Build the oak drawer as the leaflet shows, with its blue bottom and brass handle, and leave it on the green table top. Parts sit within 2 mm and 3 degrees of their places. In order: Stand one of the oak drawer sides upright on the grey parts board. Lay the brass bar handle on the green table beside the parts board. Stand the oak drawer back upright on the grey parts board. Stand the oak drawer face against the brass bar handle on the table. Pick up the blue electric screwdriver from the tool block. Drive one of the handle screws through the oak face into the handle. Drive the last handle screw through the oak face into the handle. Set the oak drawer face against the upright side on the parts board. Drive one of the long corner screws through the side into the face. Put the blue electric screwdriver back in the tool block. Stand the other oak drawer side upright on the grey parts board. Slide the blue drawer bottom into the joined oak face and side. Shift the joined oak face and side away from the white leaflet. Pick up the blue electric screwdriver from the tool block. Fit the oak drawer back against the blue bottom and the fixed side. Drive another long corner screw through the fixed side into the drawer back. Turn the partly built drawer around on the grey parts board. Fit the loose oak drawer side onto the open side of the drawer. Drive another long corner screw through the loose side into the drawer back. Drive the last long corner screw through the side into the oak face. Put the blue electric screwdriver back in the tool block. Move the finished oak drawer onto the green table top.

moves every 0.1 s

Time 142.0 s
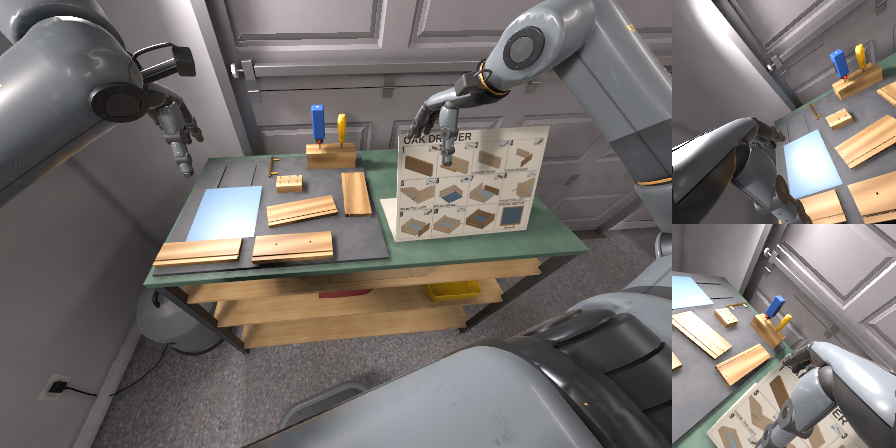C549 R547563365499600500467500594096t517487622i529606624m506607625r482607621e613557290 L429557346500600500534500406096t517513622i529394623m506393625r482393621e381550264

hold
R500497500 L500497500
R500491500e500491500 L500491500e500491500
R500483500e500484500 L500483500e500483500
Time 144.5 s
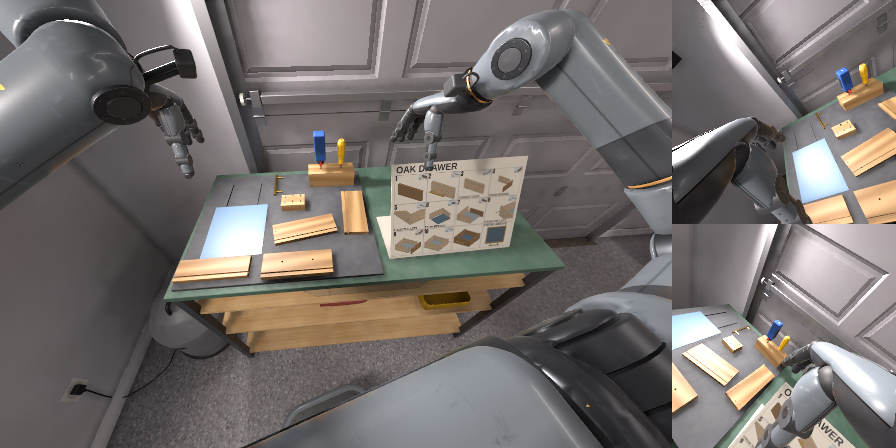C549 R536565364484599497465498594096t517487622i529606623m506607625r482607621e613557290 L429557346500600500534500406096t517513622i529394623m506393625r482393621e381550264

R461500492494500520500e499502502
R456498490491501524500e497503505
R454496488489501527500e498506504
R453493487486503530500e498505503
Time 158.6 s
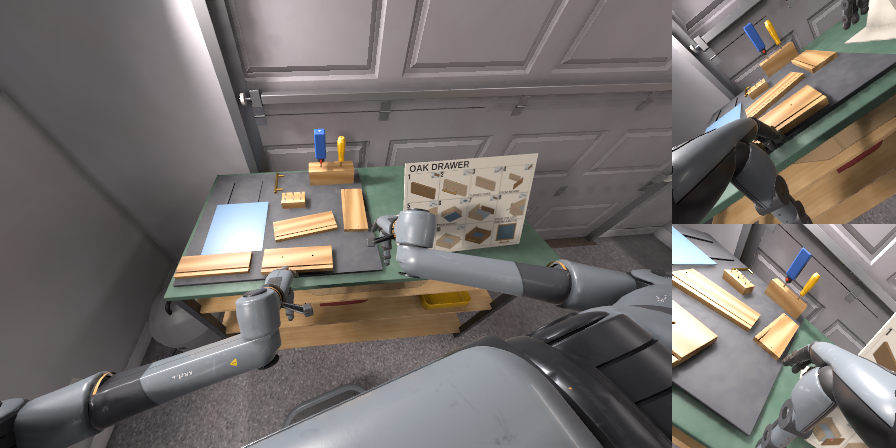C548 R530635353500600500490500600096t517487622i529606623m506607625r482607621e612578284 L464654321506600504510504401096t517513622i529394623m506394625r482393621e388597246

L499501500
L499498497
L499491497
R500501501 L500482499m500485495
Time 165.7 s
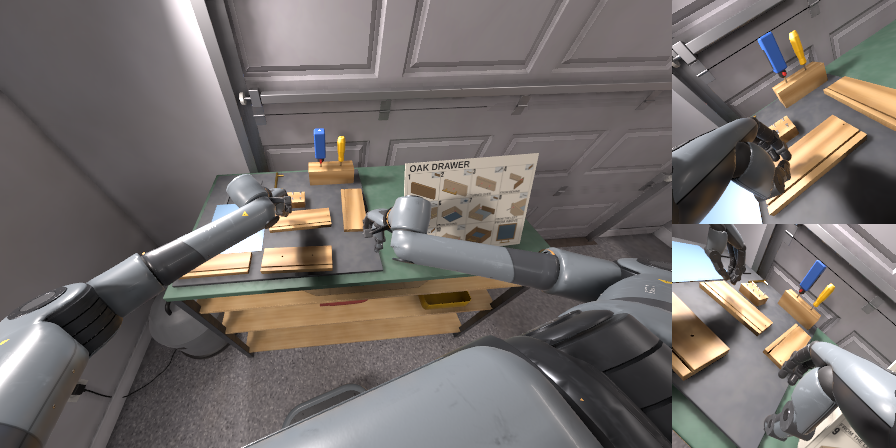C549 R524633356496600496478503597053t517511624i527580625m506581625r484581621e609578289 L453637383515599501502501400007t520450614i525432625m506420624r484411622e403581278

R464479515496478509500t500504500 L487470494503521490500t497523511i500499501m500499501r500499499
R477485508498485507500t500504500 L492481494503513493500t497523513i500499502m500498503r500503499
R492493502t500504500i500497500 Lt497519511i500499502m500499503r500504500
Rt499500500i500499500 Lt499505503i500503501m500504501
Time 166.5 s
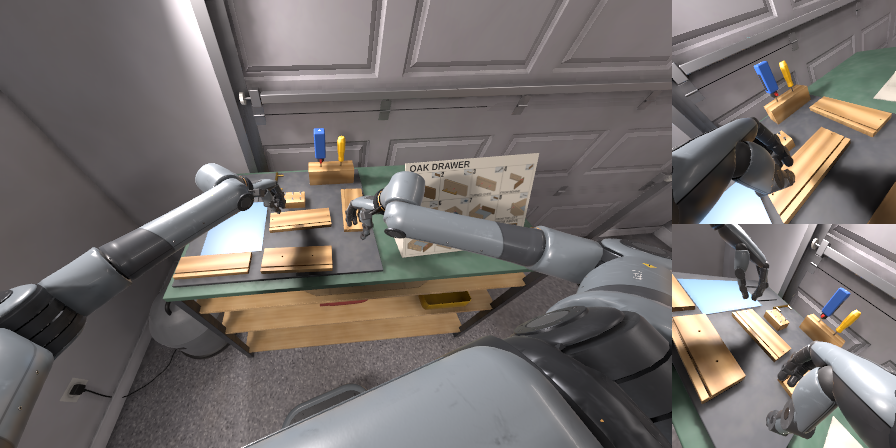C549 R512627361488599490454504589045t516516624i526576625m506577625r485578621e606577295 L450627381526596500478505403008t517462624i525441625m506434625r484419621e396577275

Lt500496500i499506500m500505500r500505500
L501500500t500508500i501495500m500503500r501512500
L501503502500497501500t500514500i501488500m500495500r501510500
L502507505500494503500t500519500i502482500m500489500r500501500
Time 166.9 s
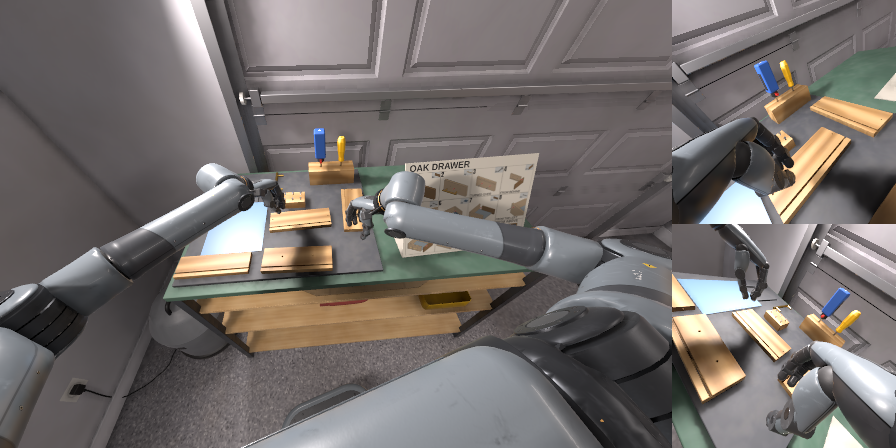C549 R512626361488599490454504589045t516516624i526577625m506577625r485578621e606577295 L450627381526596500479505402005t517462624i524443625m506439625r485429621e397577275

L504513509499490506500t500519500i502481500m500484500r499491500
L505517513499486508500t500519500i502482500m500483500r499487500
L506522515500483509500t500519500i502482500m500482500r499485500
L506524515500483509500t500519499i502483499m500482499r498482500
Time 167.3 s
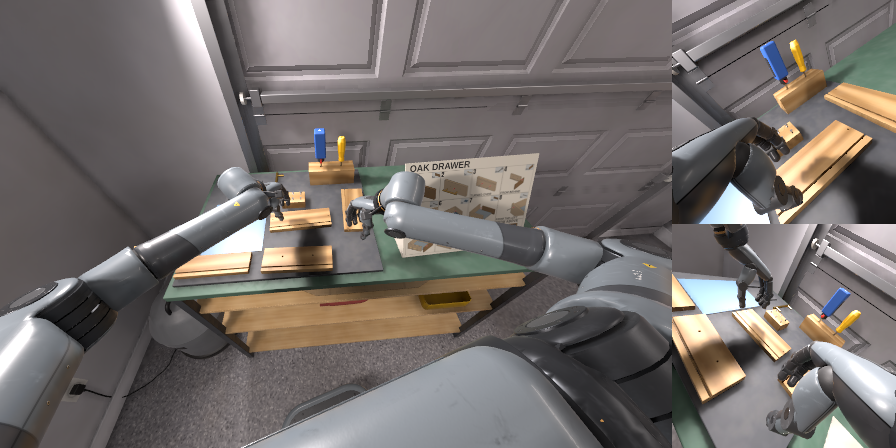C549 R512627361488599490455504589045t516516624i526577625m506577625r485578621e606577295 L451635386516599502498503400055t517489624i527417625m506417625r484419622e405581280

L505524511500486508500t500518499i502483499m500482499r498481500
L503519508500490506500t500518498i501486499m500482500r498481499
L501514504500494504500
L500508502i501494499
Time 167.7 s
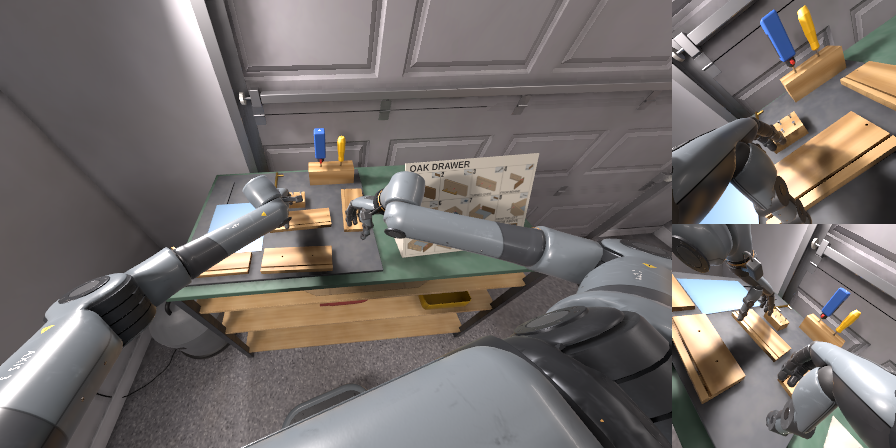C549 R512627361488599490455504589045t516516624i526577625m506577625r485578621e606577295 L452643390506600503514502401096t517511622i529398624m506395625r482395621e414584283

L500504500r500498500
hold
hold
hold
L500502500
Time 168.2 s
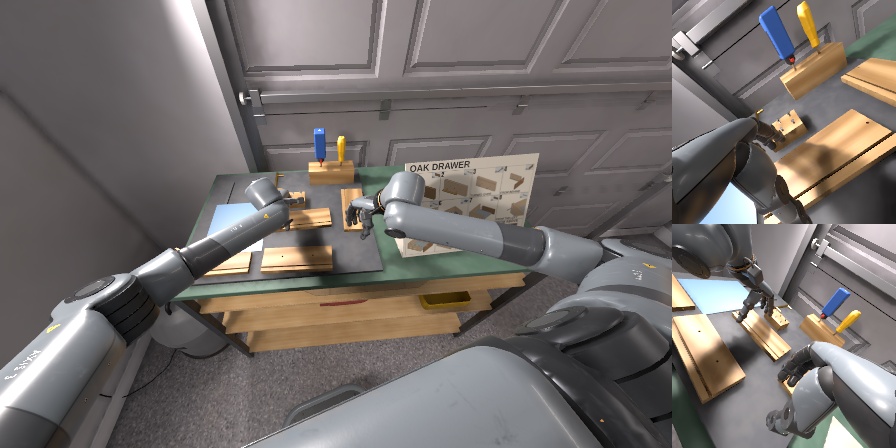C549 R512627361488599490454504589045t516516624i526577625m506577625r485578621e606577295 L452644390506600504514503401096t517513622i529395624m506394625r482393621e415584283

L500504500
L500506499
L499506499
L499506499
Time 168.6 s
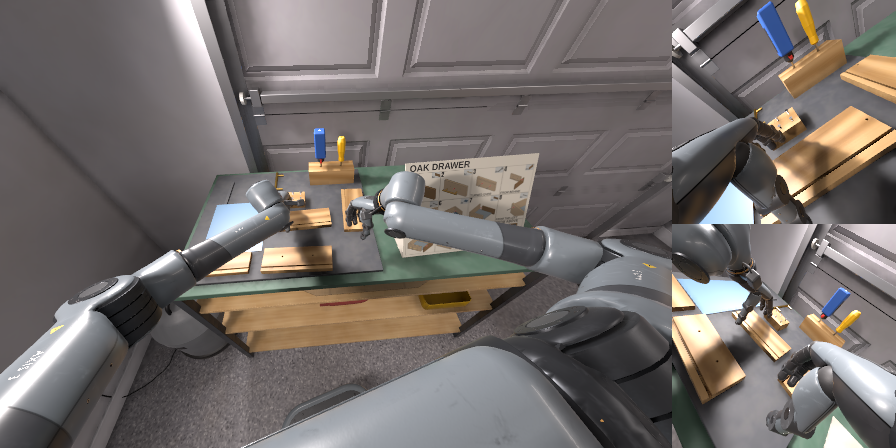C549 R512627361488599490454504589045t516516624i526577625m506577625r485578621e606577295 L452646390506600504514503401096t517513622i529395624m506394625r482393621e415585283

L500505500
L500505500
L500506500
L500506500
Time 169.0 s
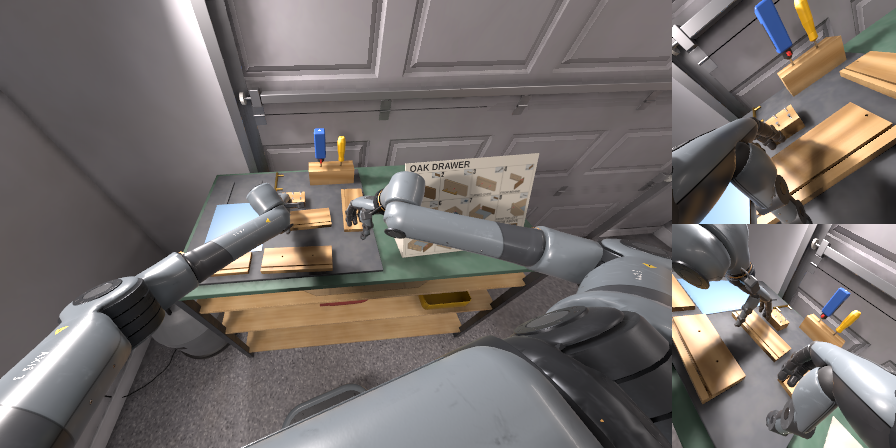C549 R512627361488599490454504589045t516516624i526577625m506577625r485578621e606577295 L452649390506600504514503401096t517513622i529395624m506394625r482393621e416586283

L500505500
L500505500
L500506500
L500506500
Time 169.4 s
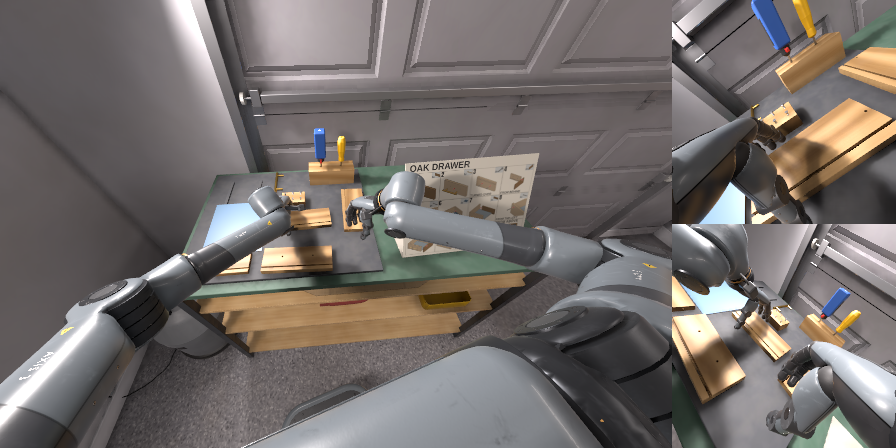C549 R512627361488599490454504589045t516516624i526577625m506577625r485578621e606577295 L452652390506600504514503401096t517513622i529395624m506394625r482393621e417587283

L500505499
L500505499
L500504500
hold
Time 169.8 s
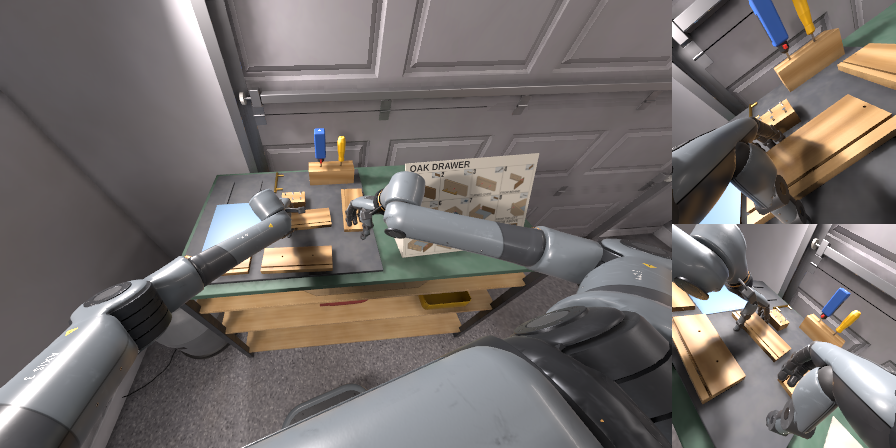C549 R512627361488599490454504589045t516516624i526577625m506577625r485578621e606577295 L452653390506600504514503401096t517513622i529395624m506394625r482393621e418588283

hold
hold
Lt500496501i499508501m500504500r500504500
Li499509501r500505500
Li500503501m500505500r500505500
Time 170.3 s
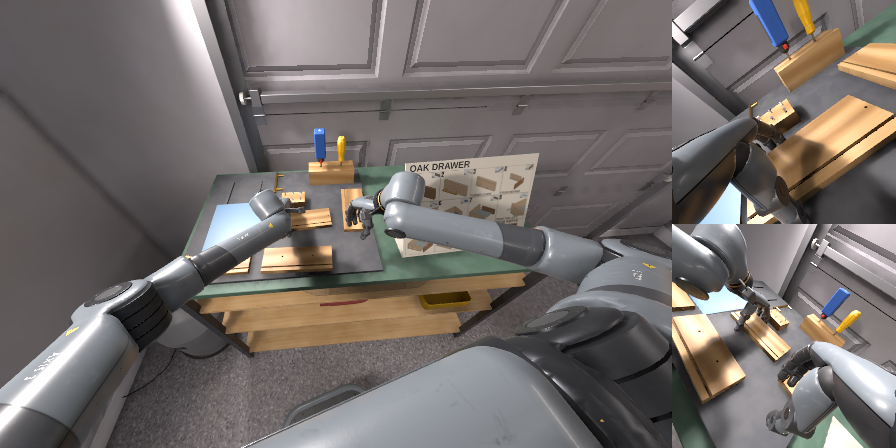C549 R512627361488599490454504589045t516516624i526577625m506577625r485578621e606577295 L452654390506600504514503401095t517510622i528402624m506396624r482398621e418588283

Lt500493501m500505500r500505500
Lt500491501m500506500r500505500
Lm500506500r500505500
Lt500493501m500506501r500505500
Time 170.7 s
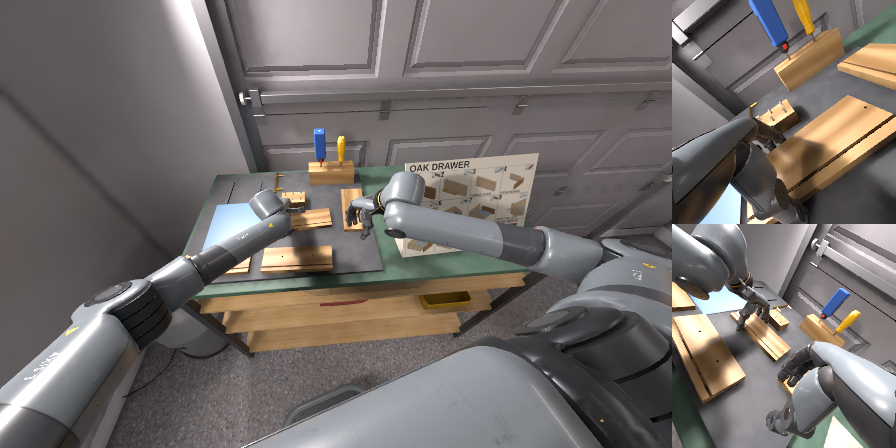C549 R512626361488599490454504589045t516516624i526577625m506577625r485578621e606577295 L452653390506600503514503401088t517505623i529399625m506402624r483403621e418588283

Lt500493501m500506501r500501500
Lt500493500r500499500
Lt500499500m500505500
Lt500494501i500503501m500501500r500501500
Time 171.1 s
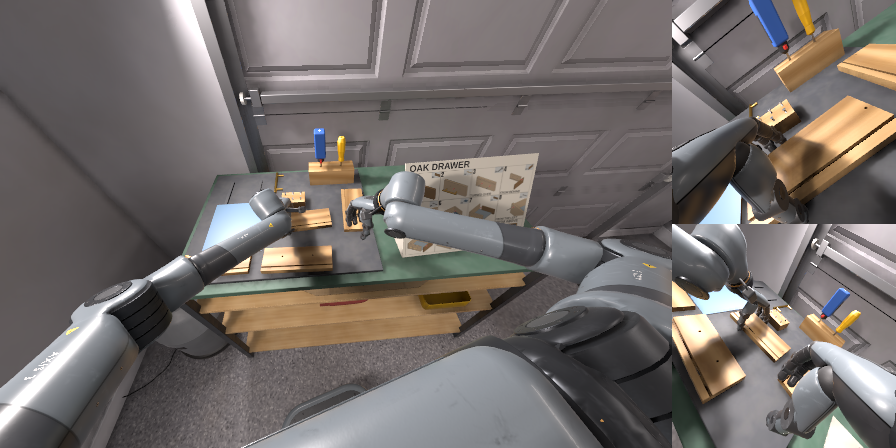C549 R512626361488599490454504589045t516516624i526577625m506577625r485578621e606577295 L452653390506600504514503401084t516502623i529399625m506404625r483403621e418588283

Lt501474501i499514503m500507500r500504500
Lt503454495i498525502m500512499r500506501
Lt504445491i498528501m500516499r501508501
Li498527501m500516499r501508501
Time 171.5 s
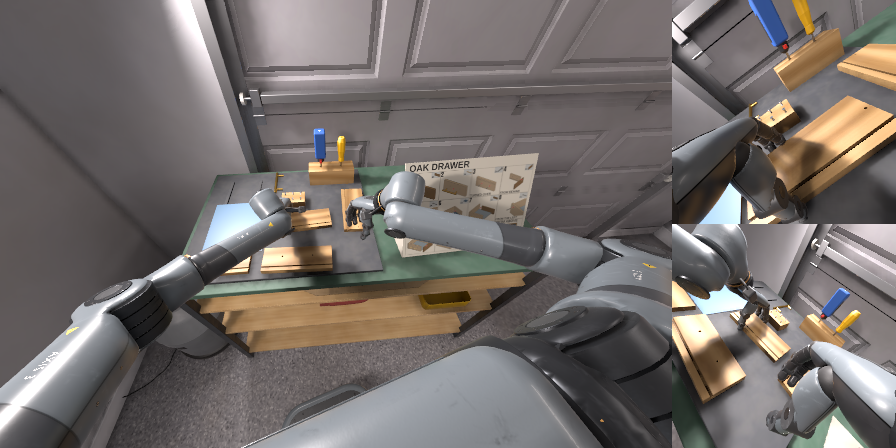C549 R512626361488599490454504589045t516516624i526577625m506577625r485578621e606577295 L452653390506600503514502401079t516500624i528404626m506405625r483405621e418588283

Lt504446489i498528500m500517499
Li498527500
Li498527500
hold
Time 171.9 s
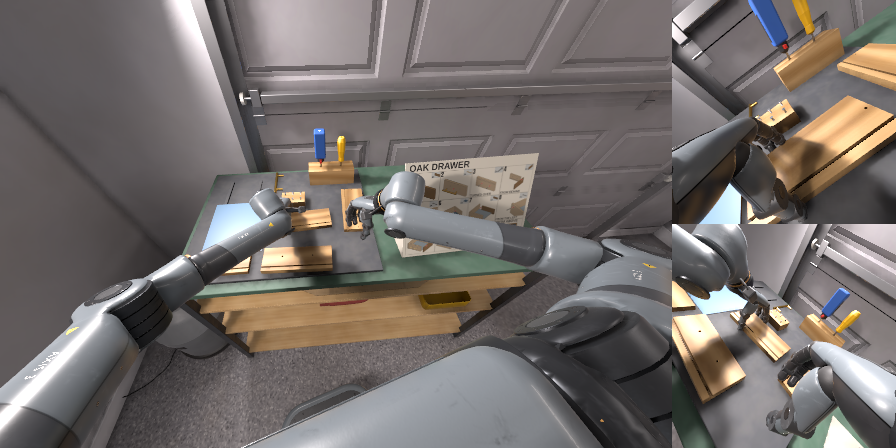C549 R512626361488599490454504589045t516516624i526577625m506577625r485578621e606577295 L452653390506600503514502401078t516499624i528404626m506405625r483405621e418588283

L499501501
L499498501
L499493500
L499485499501503499500e488492500
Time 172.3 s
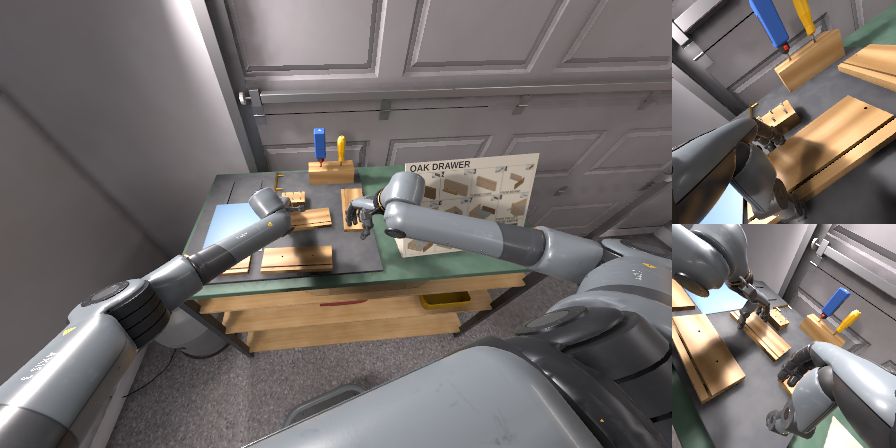C549 R512627361488599490454504589045t516516624i526577625m506577625r485578621e606577295 L452652390506600503514502401078t516499624i528404626m506404625r483405621e417587282

L499479497500507498500
L499474494500512496500
L499472490500517495500
L497471488501521494500t506447490r500508500
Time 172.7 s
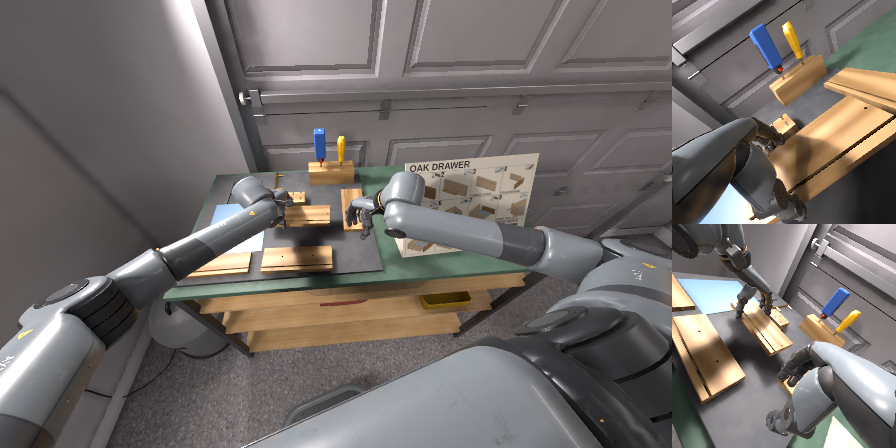C549 R512627361488599490454504589045t516516624i526577625m506577625r485578621e606577295 L452641387511599502494503400078t516499624i528404626m506404625r483405621e409582281

R499499500500499500500 L498472486502523492500
R496497500500497501500 L498472485504523490500
R492493500500493503500 L498472484506522489500
R487489500500487505500 L498472483507520489500
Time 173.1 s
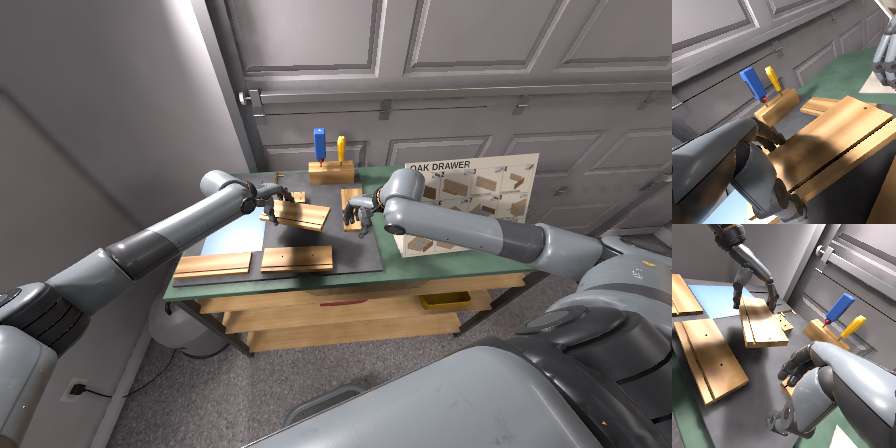C549 R510625361486598489448503585045t516516624i526577625m506577625r485578621e606576296 L452630380525597503462513408078t516499624i528404626m506404625r483405621e397577276

R482484500500482507500 L498473482509518489500
R479480499500479509500 L499474482511517488500
R478477497500477511500 L499475481513516488500
R479476493502478513500 L499475481514515489500
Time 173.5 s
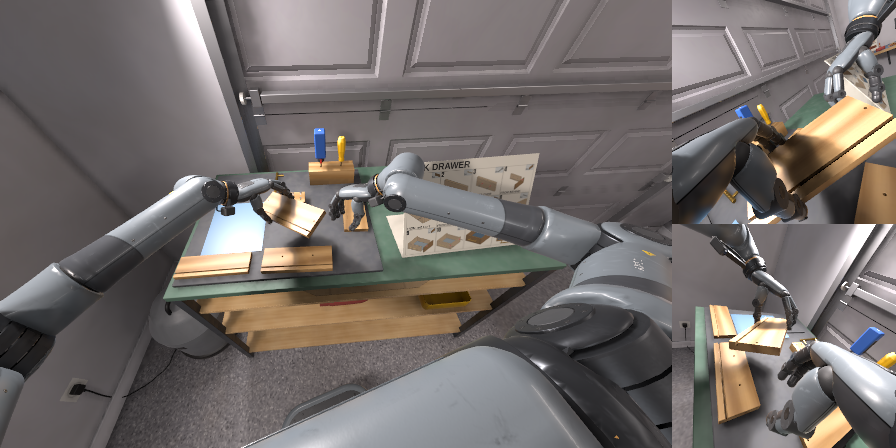C549 R501616360477596484424493565045t516516624i526577625m506577625r485578621e604573300 L452619373541590511445535424078t516499624i528404626m506404625r483405621e390578268

R481475490504479515500 L498476481515515489500
R483475486505480516500 L498475481516515490500
R485476484507480517500 L499474481517516491500
R485477483509481518500 L498473482518517492500
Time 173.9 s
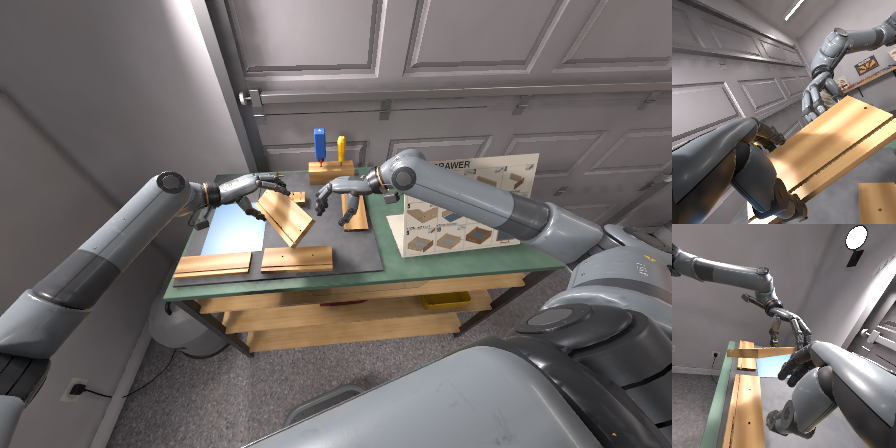C549 R494606355462591483413472541045t516516624i526577625m506577625r485577621e604575300 L452609366554581520437556446078t516499624i528404626m506404625r483405621e388585260

R484478483510482518500 L498475484517517493500
R482479484511481517500 L498479487514515494500e505506501
R479480487511480517500 L499484490510512496500
R476481490512479517500 L499490495505507498500
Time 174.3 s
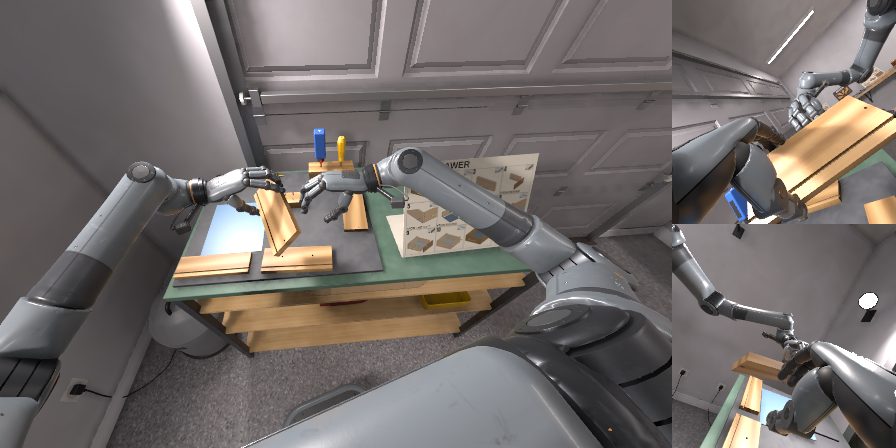C549 R484596348443580484418443506045t516516624i526577625m506577625r485577621e599586299 L452600360565572524433570475078t516499624i528404626m506404625r483405621e390589259

R473483494512479517500 L499495498502503499500
R473485497510480514500
R475488498508482511500
R481491500506487508500 L500499499499501499500
